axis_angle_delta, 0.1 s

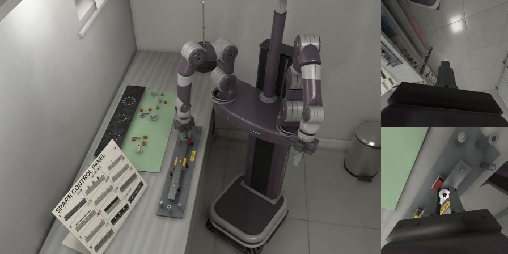R 261 -280 888, -1 0 -100, -97 26 1, 25. L 288 331 1143, 22 0 -98, 0 100 0, 0. Base. Camera 1307 664 2309, -55 -47 -69, -63 78 -3

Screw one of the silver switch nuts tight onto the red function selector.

right position: 0.1 0.0 0.0; rotation: 0.00 0.00 -1.00 29.5; gripper: 1.9
left position: 0.0 0.0 0.0
base: 0.0 0.0 0.0
